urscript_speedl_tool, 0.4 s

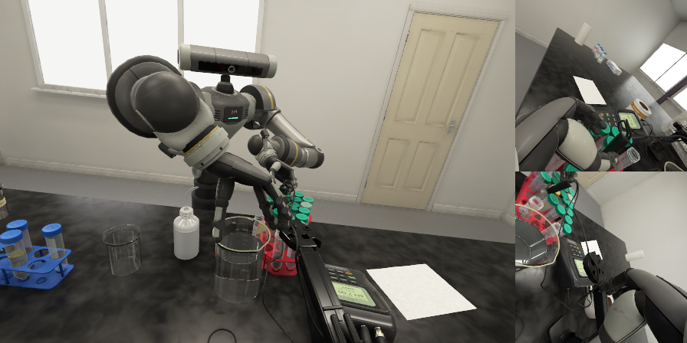R 9 215 315, 20 91 -37, 89 0 46, 80, tips 13 -8 104, 17 83 106, 3 86 106, -10 86 102, -24 85 87. L 98 299 668, -14 27 -95, -97 -21 9, 33, tips 12 -17 104, 18 -62 105, 4 -62 105, -10 -62 102, -23 -65 92. Camera 475, 4 37 93, 100 -10 0

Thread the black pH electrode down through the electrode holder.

speedl(in_tool([0.000, 0.001, 0.000, 0.00, 0.00, 0.00]), a=5) # right
rq_move(0) # right
set_thumb([0.000, 0.000, 0.000]) # right
set_index([0.000, 0.000, 0.000]) # right
set_middle([0.000, 0.000, 0.000]) # right
set_ring([0.000, 0.000, 0.000]) # right
set_little([0.000, 0.000, 0.000]) # right
speedl(in_tool([-0.003, 0.003, 0.064, 0.01, 0.01, 0.04]), a=5) # left
rq_move(153) # left
set_thumb([0.000, 0.000, 0.000]) # left
set_index([0.000, 0.000, 0.000]) # left
set_middle([0.000, 0.000, 0.000]) # left
set_ring([0.000, 0.000, 0.000]) # left
set_little([0.000, 0.000, 0.000]) # left
